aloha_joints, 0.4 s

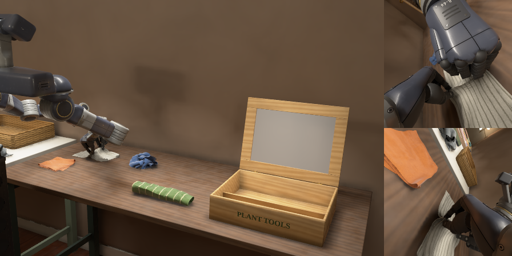R joints 14 60 -82 66 73 -42 -54, 569 72 857, 39 3 -92, -2 100 3, 0, tips 13 37 125, 16 52 126, 7 45 63, -10 42 56, -22 41 51. L joints 10 68 -64 25 96 -66 -91, 659 72 858, 17 -2 -99, -1 100 -2, 0, tips 15 -40 125, 16 -53 126, 7 -45 63, -10 -43 56, -22 -42 51. Torso joints 603. Base. Camera -999 -1355 1538, 86 45 -25, 47 -88 2
[0.167, 1.187, -1.110, 0.439, 1.675, -1.155, -1.592, 0.00, 0.015, -0.040, 0.125, 0.016, -0.053, 0.126, 0.007, -0.045, 0.063, -0.010, -0.043, 0.056, -0.022, -0.042, 0.051, 0.246, 1.050, -1.436, 1.148, 1.283, -0.729, -0.947, 0.00, 0.013, 0.037, 0.125, 0.016, 0.052, 0.126, 0.007, 0.045, 0.063, -0.010, 0.042, 0.056, -0.022, 0.041, 0.051, 0.603, 0.000, 0.000, 0.000]

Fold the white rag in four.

[0.198, 1.198, -1.116, 0.511, 1.658, -1.174, -1.535, 0.00, 0.017, -0.060, 0.117, 0.020, -0.032, 0.117, 0.007, -0.045, 0.063, -0.011, -0.044, 0.055, -0.021, -0.042, 0.051, 0.259, 1.083, -1.441, 1.187, 1.285, -0.752, -0.906, 0.00, 0.017, 0.058, 0.117, 0.021, 0.032, 0.117, 0.007, 0.045, 0.063, -0.010, 0.043, 0.056, -0.021, 0.041, 0.051, 0.604, 0.000, 0.000, 0.000]
